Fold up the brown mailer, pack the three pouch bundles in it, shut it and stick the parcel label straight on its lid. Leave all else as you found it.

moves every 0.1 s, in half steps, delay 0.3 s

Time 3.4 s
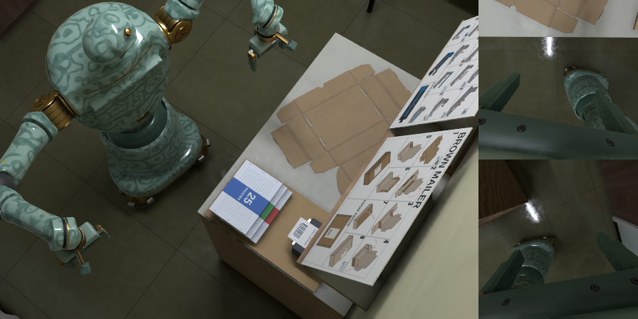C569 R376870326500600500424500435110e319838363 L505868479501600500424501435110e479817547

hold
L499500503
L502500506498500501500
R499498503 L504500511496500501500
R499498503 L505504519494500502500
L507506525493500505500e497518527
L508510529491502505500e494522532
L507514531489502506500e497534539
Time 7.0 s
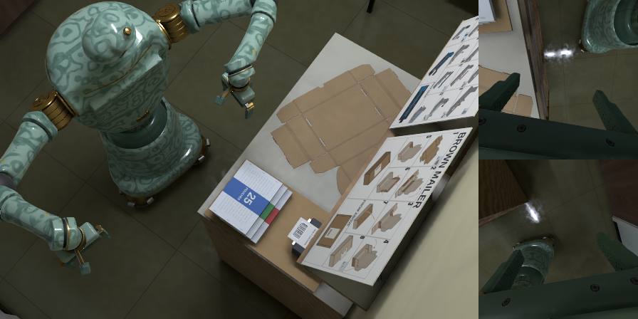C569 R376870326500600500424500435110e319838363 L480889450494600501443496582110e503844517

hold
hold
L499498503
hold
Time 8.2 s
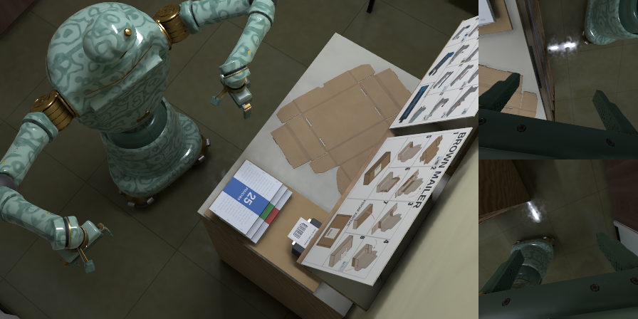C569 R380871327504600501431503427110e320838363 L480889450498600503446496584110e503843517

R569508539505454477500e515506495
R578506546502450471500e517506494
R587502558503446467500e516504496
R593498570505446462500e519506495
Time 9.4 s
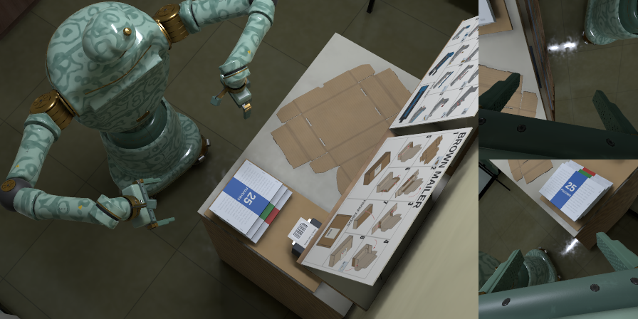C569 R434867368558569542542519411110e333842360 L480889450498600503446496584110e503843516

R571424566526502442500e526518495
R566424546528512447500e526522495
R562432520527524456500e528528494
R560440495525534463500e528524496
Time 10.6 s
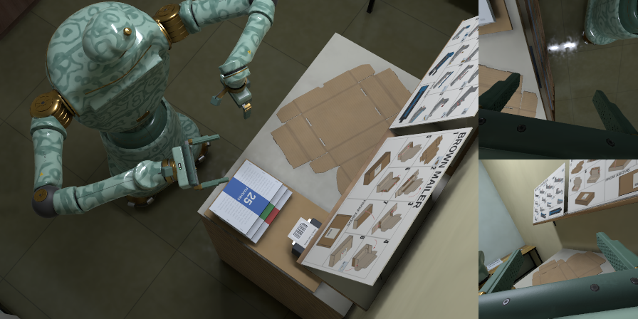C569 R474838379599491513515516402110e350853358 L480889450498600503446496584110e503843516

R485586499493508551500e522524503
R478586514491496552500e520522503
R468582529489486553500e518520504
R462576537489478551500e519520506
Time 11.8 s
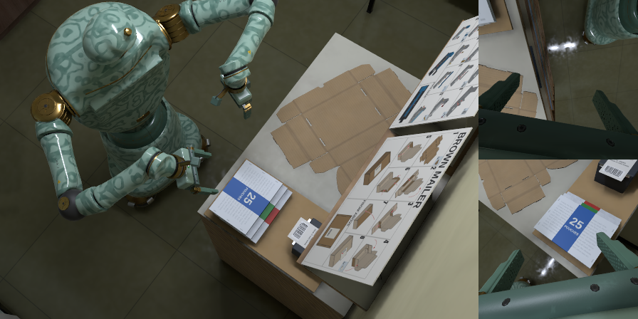C569 R459883388561578514526498403110e362869360 L480889450498600503446496584110e503843517

R476508517497478510500e507506502
R481504513498482507500e505504502
R486502509499488504500e503502501
R493500505499494503500e503500501
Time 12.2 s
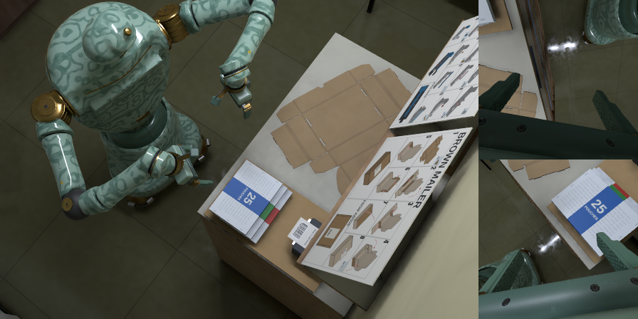C569 R452887393548585523546499411110e364871361 L480889450498600503446496584110e503843517

hold
hold
hold
hold
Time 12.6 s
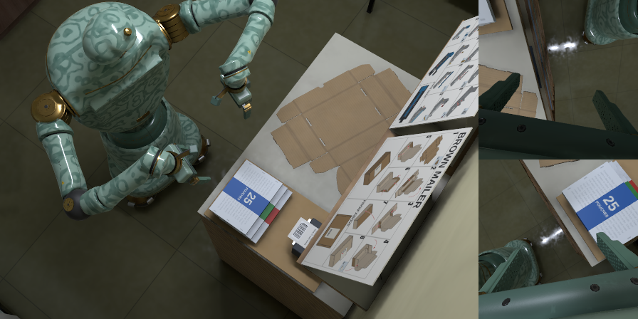C569 R449887395542587527554500416110e364871361 L480889450498600503446496584110e503843517

hold
B500501500
B501506500
B503514499
B506523498
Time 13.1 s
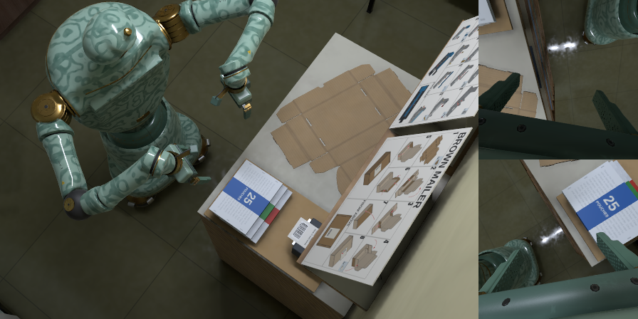C569 R449887395542587527554500416110e365871361 L480889450498600503446496584110e503843517

B508531498
B509538497
B510545497
B511551497
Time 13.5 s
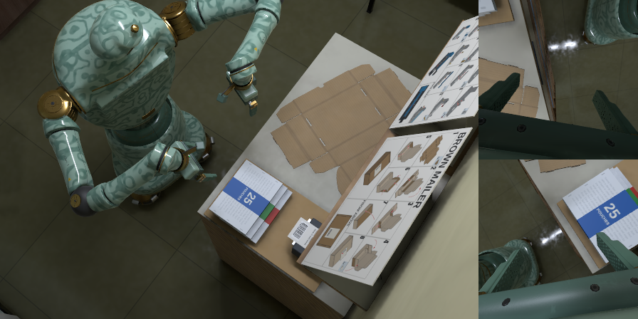C569 R457887399542587527554500416110e373871366 L488888454498600503446496584110e512843520

B513556496
B514560496
B515563496
B515566495
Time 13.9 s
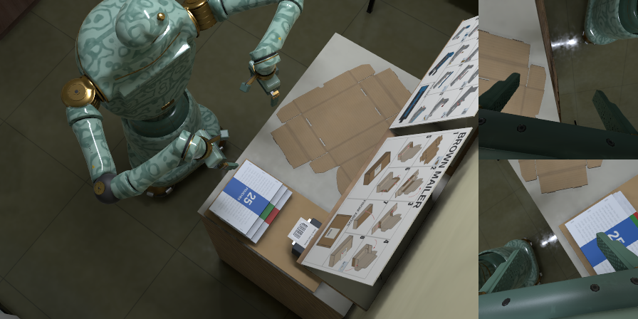C569 R474887407542587526553500415110e386871373 L505888462498600503447496585110e526843527

B516567495
B516567495
B515566496
B515564496
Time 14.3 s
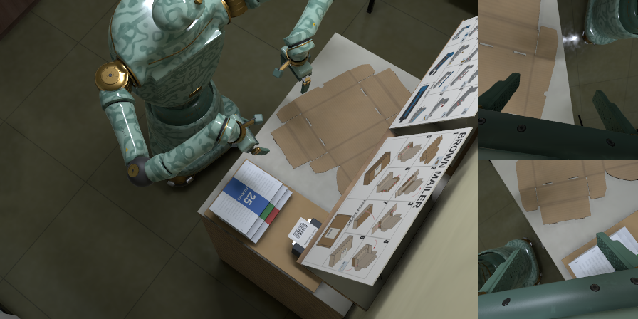C569 R502887421543587526552500414110e416871389 L534888475498600503449496586110e559843541

L498498501 B514561496
B513557496
B512552496
B511547497
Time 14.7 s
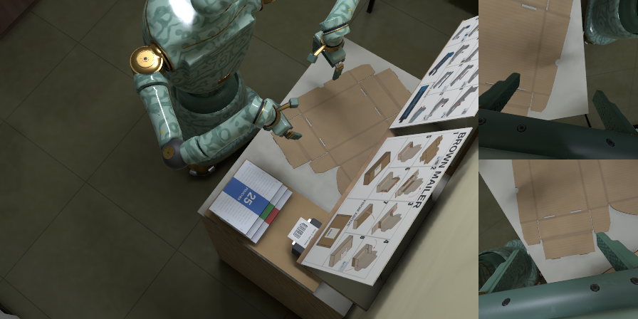C569 R527887432543587525551500414110e441871402 L560889486498600503450496586110e585843551

B509540498
B508532498
B506524498
B504517499
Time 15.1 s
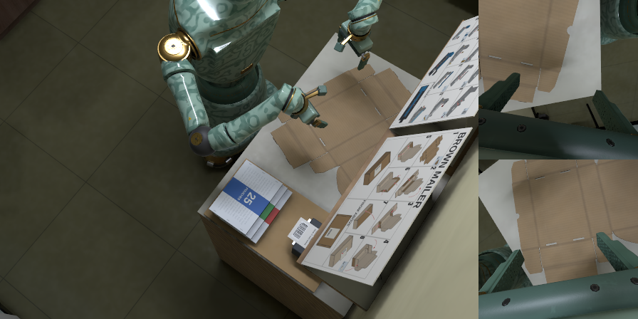C569 R544887440543587525550500413110e455871409 L577889493498600503450496587110e601843557

B502509499
hold
hold
hold
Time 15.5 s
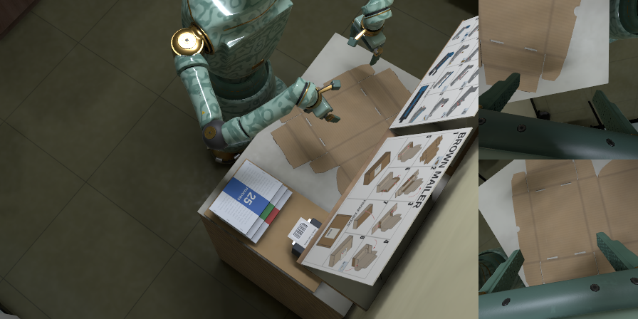C569 R552887444543587524549500413110e465871414 L586889497498600503451496587110e612843562

hold
hold
E490503
E465509
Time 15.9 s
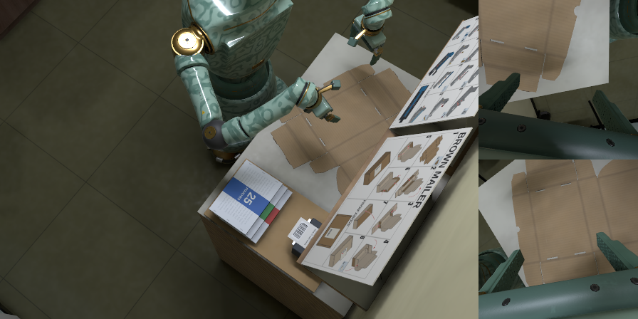C569 R552887444543587524549500413110e465871415 L586889497498600503451496587110e613843562

E433516
E410522
E404523
E421519
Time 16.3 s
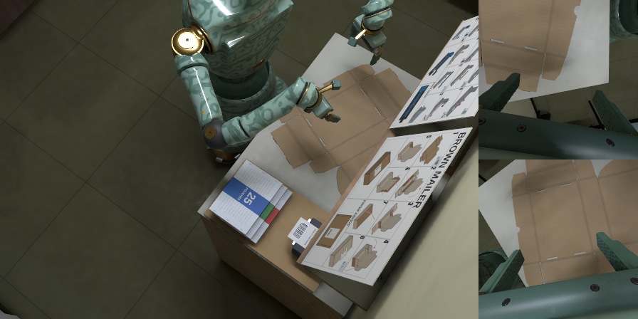C569 R552887444543587524549500413110e466871415 L586889497498600503451496587110e613843562

hold
hold
hold
hold
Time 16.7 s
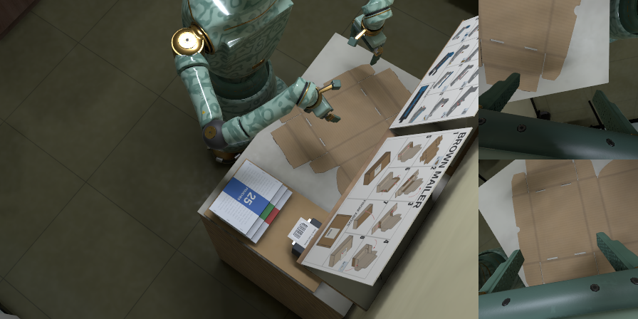C569 R552887444543587524549500413110e466871415 L586889497498600503451496587110e613843562

hold
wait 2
R522536504500500500482 L466532499500500500460
R544576509500500500463 L431564497500500500460
R553590511 L420578496500500500460
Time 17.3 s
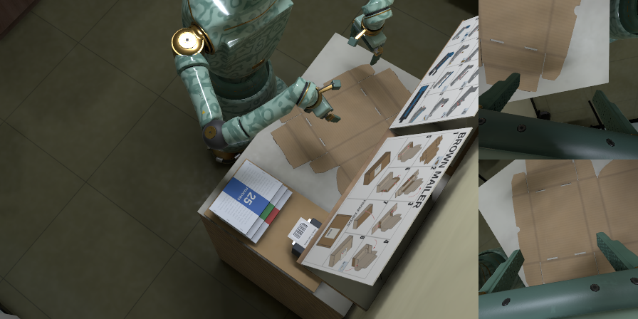C569 R552887444543587524549500413110e466871415 L586889497498600503451496587110e613843562

R553588511501502498487 L420576496500500500460
R551586512 L421576497499500502460
R550586511 L428578497499500502470
R547580511 L446580498
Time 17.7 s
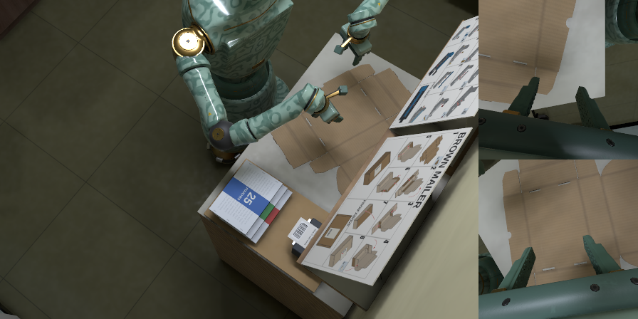C569 R561903445543587525549500413061e473883419 L572902496499600504451496587038e613847552

R543572513 L463580499
R525560510 L480568500
R508550503 L493552502
R499540502 L497540500
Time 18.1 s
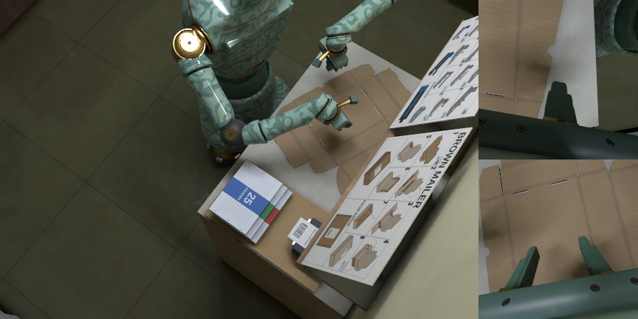C569 R571919447543587525549501413060e478891424 L560917495498600504451496587000e612853542

R499530502 L500530500
R500516500 L500516500
hold
hold
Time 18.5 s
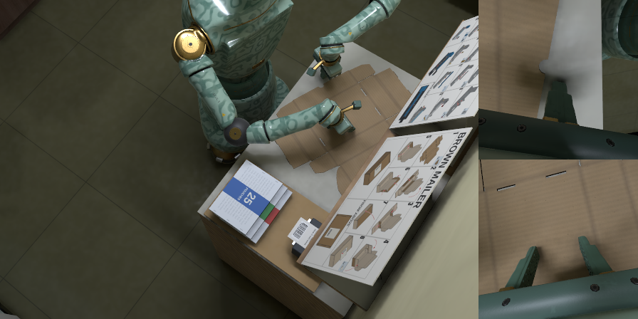C569 R574931448543587525549501413060e479897428 L557930495498600503451496587000e612862538

R500520500 L505504494
R500522500 L508502486
L514500478
L513500477
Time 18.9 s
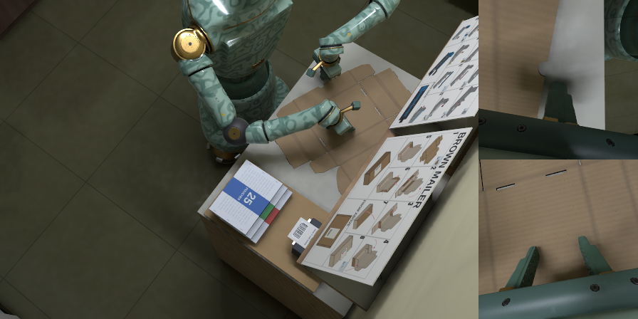C569 R574931448544586525549500413060e479898428 L557931495498600503451496587000e612863538

L510500485
hold
L505492491
L506480489
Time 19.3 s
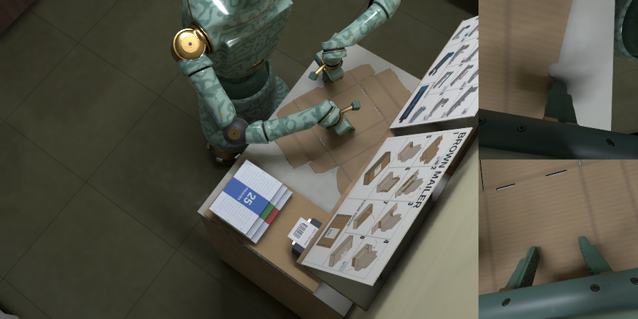C569 R574931448545586525549500413060e479898428 L559931492498600504451496587000e612863538

L508468486
L509464482
L514462475
L517460468
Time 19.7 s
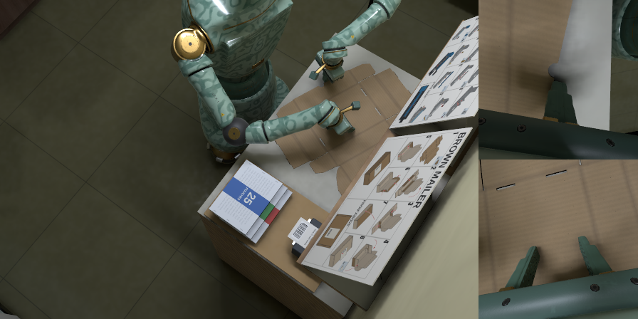C569 R574931448545586525549500413060e479898428 L559928491497600504451495587000e612861538

L523464457
L527472450
L533488442
L534506440
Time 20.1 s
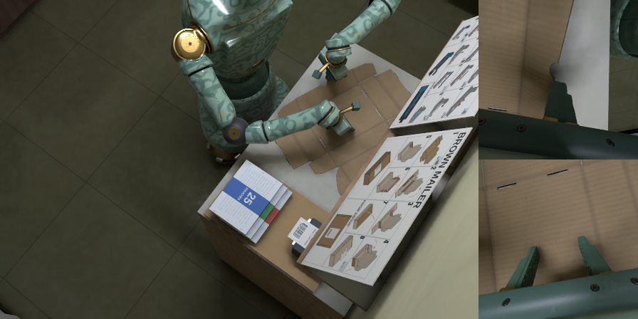C569 R574931448545586525549500413059e479898428 L562920487497600505451494587000e611856537

L530524445
L526526454
L521528466
L515530474
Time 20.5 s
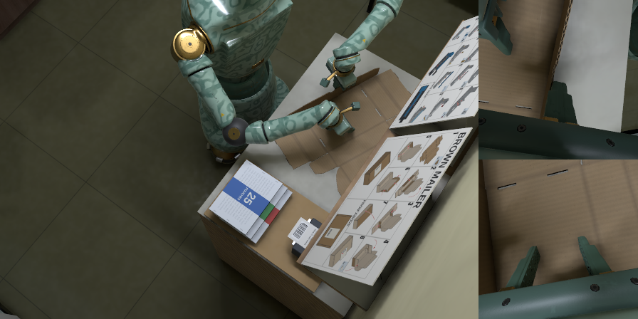C569 R574931448545586525549500413059e479898428 L568919476498600504451495587000e610856532

L511524486498500499500
L505506497
L506472512
L516440522500496500500
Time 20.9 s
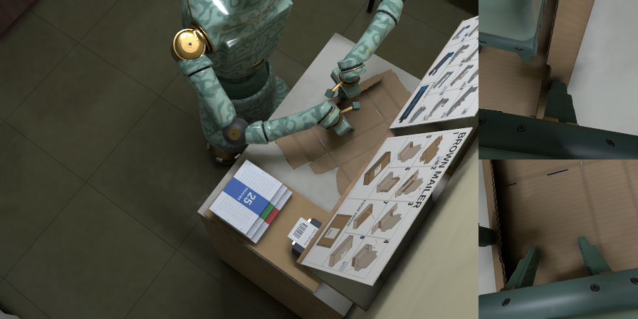C569 R574931448545586525549500413059e479898428 L570923471498600503451496587000e609859530

L548442510498470499500
L577468492498442496500
L589486483498430496500
L594492480497430495500
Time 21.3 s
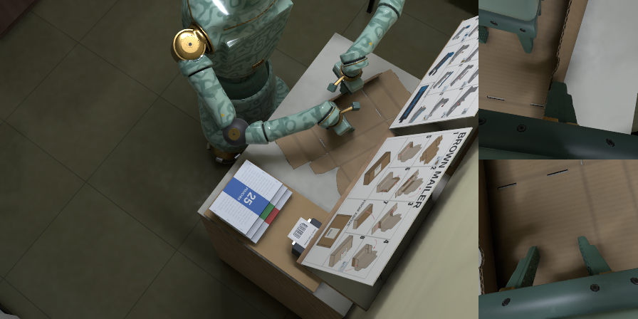C569 R574931448545586525549500413059e479898428 L573915473498600503448497585000e610856533

L597504480497432498500
L597516477498436499500
L598520475501436498500
L597520474500436497500
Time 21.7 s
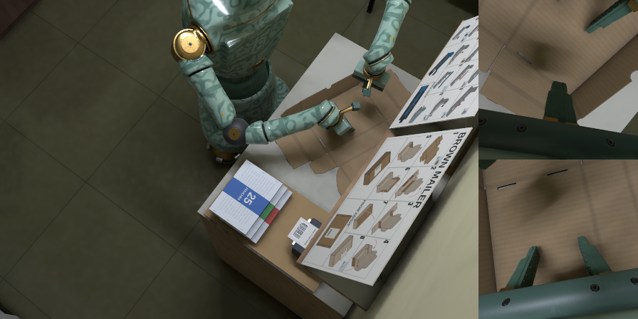C569 R574931448544586525549500413059e479898428 L592912470500600500412500548000e611852538

L595526473500436497500
L591534472500434497500
L589542468499430494500
L580546469501434493500
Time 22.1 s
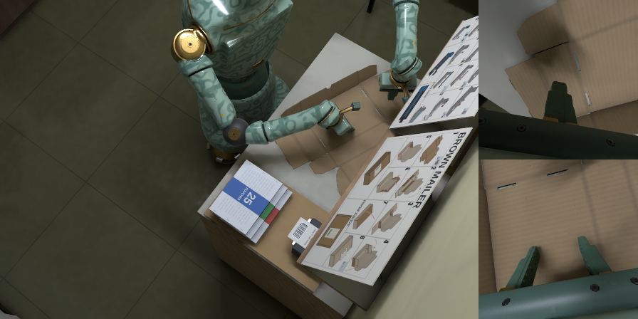C569 R574931448544586525549500413059e479897428 L616917464500600501400500494000e610855535

L549544480501460496500
L516536492498486499500
L503532500498498499500
L500528500
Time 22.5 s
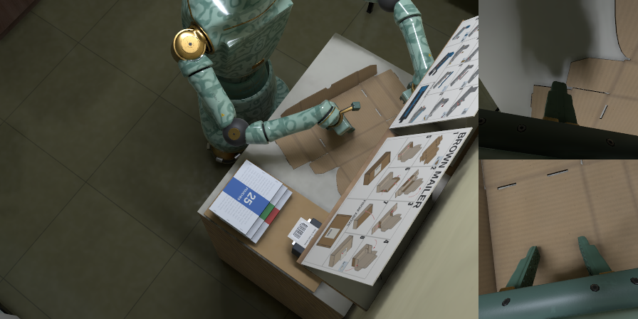C569 R574931448544586525549500413059e479897428 L632926459502600502412502453000e607860526

L500518497
hold
hold
L497506490500502500500
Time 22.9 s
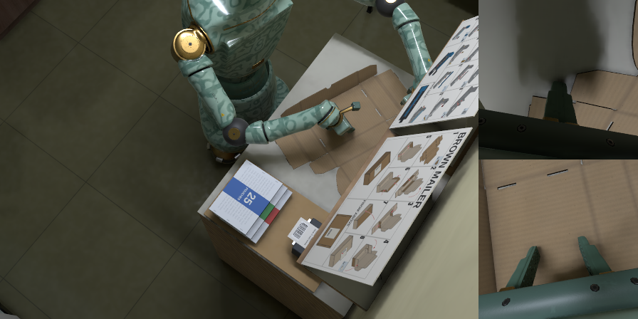C569 R574931448544586525549500413059e479897428 L633931459502600501413503451000e606864524

L494502482
L488502480
L485500486
hold
hold
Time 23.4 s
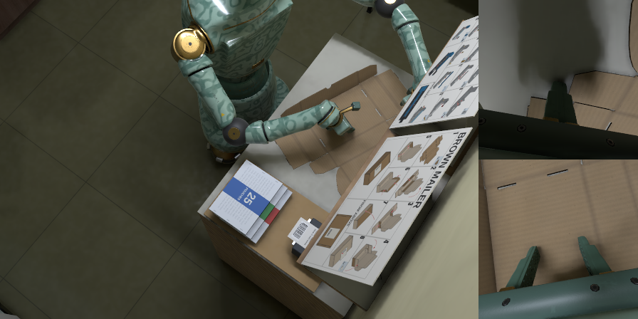C569 R574931448544586525549500413059e479898428 L632931457502600501413503451000e605864522

L494490495
L492476494
L489462491493502499500
L483456489488502496500e512462527
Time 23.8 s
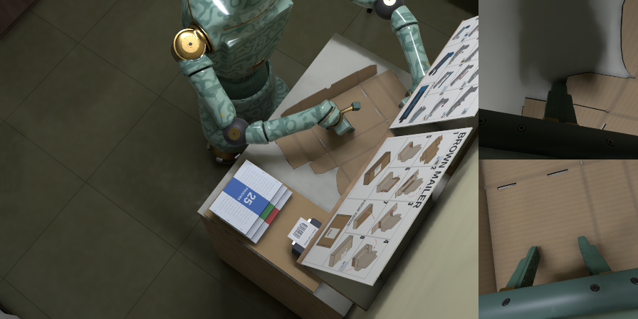C569 R574931448544586525549500413059e479897428 L631931456503600502413503451000e605864522

L472452483484500495500
L462452478481500492500
L448458469479502491500
L436468462481502492500
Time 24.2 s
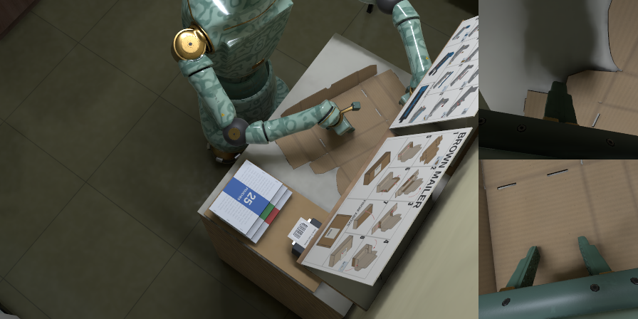C569 R574931448544586525549500413059e479897428 L629922455507600496413504451000e607857526

L426490458487500497500
L434504461493500499500
L440522466503500502500
L448538472511500506500
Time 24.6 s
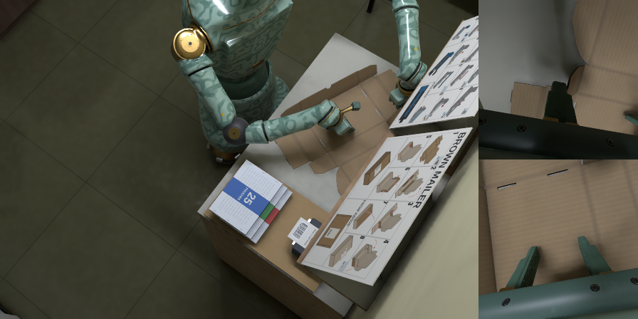C569 R574931448544586525549500413059e479897428 L619914449513598484413504451000e607852530

L462548478508500506500
L474552485
L486546492
L494538495e496514492
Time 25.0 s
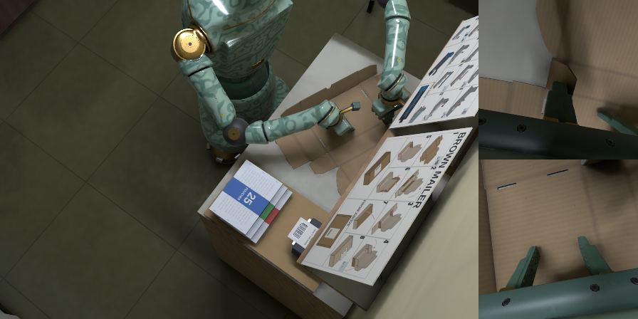C569 R574931448545586525549500413059e479897428 L605919441512598486413503451000e602854519

L498524499e498506496
L502506501
L508472503498502499500
L515438507494500495500
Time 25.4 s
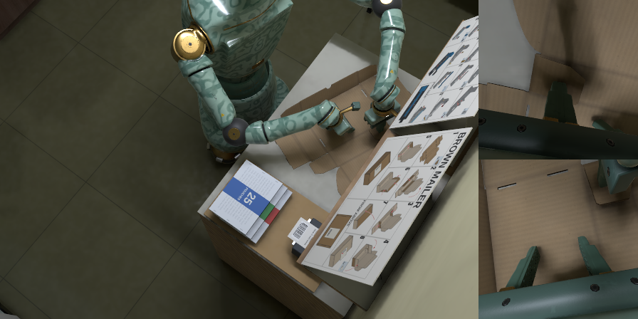C569 R574931448544586525549500413059e479897428 L602928440511598486413503451000e601857517

L526420513488500493500
L533422516483500492540
L543438513484500495540
L548464507488502499536
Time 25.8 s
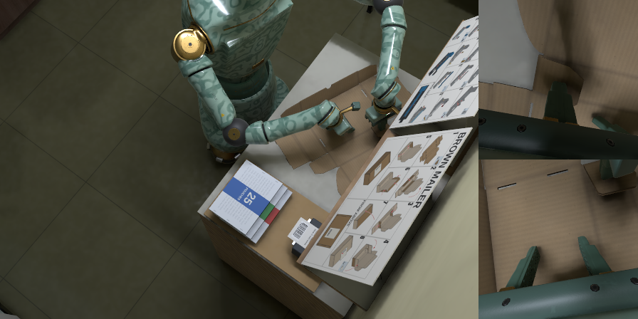C569 R574931448544586525549500413059e479897428 L603921440513598483413503451000e602854520

L538506497501502506500
L521540489514500511490
L510542487518500509500
L502528491515500507465
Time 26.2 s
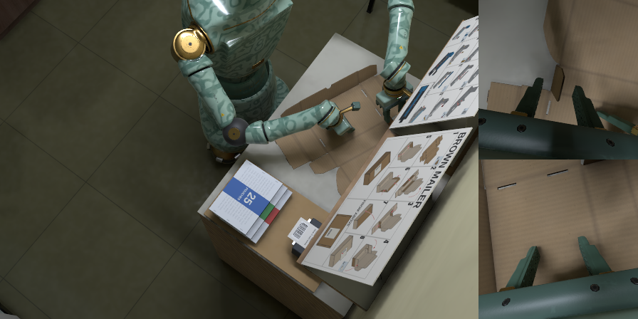C569 R574931448544586525549500413059e479897428 L613908443516595472413500452045e607850529

L500514497509500505500
L500506497506500502500
L503504500504500501500
hold
